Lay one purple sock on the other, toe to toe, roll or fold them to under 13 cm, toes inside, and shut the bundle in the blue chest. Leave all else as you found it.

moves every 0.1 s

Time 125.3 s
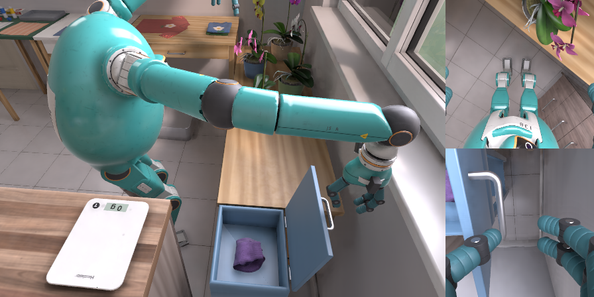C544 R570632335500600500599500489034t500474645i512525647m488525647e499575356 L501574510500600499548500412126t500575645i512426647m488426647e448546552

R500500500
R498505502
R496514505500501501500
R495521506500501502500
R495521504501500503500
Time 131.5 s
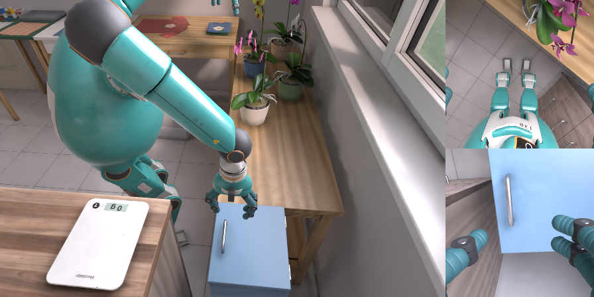C544 R502650345500600499599500489060t500461646i512538647m488538647e452538350 L501574510499600499548500412126t500575645i512426647m488426647e448546552

hold
hold
R500500500
hold
hold
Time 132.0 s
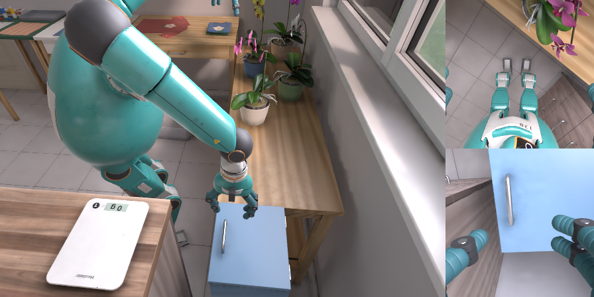C544 R502650345500600500599500489060t500461646i512538647m488538647e452538350 L501574510499600499548500412126t500575645i512426647m488426647e448546552

hold
hold
hold
hold
hold
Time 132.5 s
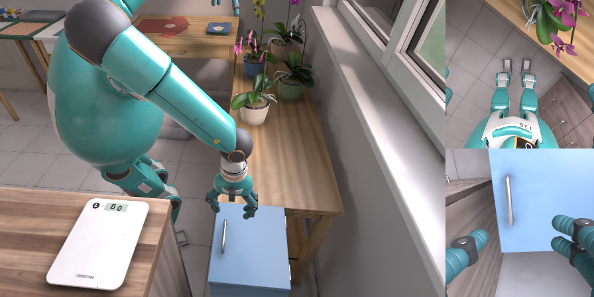C544 R502650345500600500599500489060t500461646i512538647m488538647e452538350 L501574510499600499548500412126t500575645i512426647m488426647e448546552

hold
hold
hold
hold
hold
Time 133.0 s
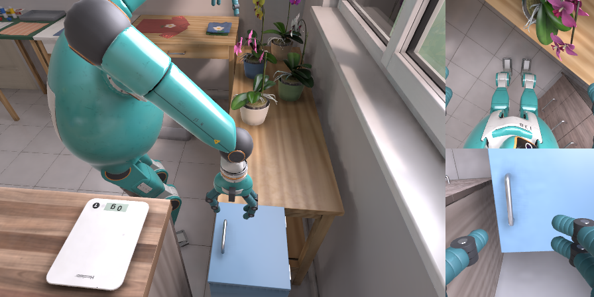C544 R502650345500600500599500489060t500461646i512538647m488538647e452538350 L501574510499600499548500412126t500575645i512426647m488426647e448546552

done
